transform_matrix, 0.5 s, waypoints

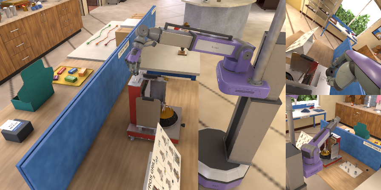R 659 337 457, 0 0 -100, 26 97 0, 23, tips 14 25 122, 24 63 123, 6 63 123, -8 29 64, -17 31 56. Base. Camera 400 1304 1021, 18 -79 -59, -98 -21 -1
matrix: -0.965 0.261 -0.003 0.659 0.261 0.965 0.001 0.337 0.003 0.000 -1.000 0.457; gripper: 0.023; thumb: 0.014 0.025 0.122; index: 0.024 0.063 0.123; middle: 0.006 0.063 0.123; ring: -0.008 0.029 0.064; little: -0.017 0.031 0.056
base: 0.000 0.000 0.000

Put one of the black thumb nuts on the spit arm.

matrix: -0.964 0.266 -0.005 0.659 0.266 0.964 0.002 0.339 0.005 0.000 -1.000 0.457; gripper: 0.008; thumb: 0.017 0.042 0.117; index: 0.022 0.054 0.121; middle: 0.006 0.057 0.121; ring: -0.009 0.029 0.063; little: -0.016 0.031 0.058
